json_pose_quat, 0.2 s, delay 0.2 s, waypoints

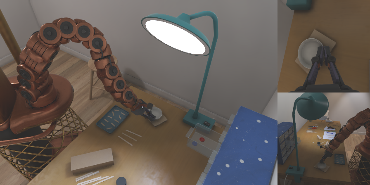R 622 -186 36, 61 -11 -78, -50 -82 -27, 4. Camera 462 -867 928, 10 70 -71, 99 -17 -3
{"arm": {"position": [0.622, -0.186, 0.036], "rotation": [0.043, -0.897, 0.293, -0.327], "gripper": 0.004}}

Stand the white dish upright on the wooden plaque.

{"arm": {"rotation": [0.041, -0.898, 0.291, -0.328], "gripper": 0.020}}
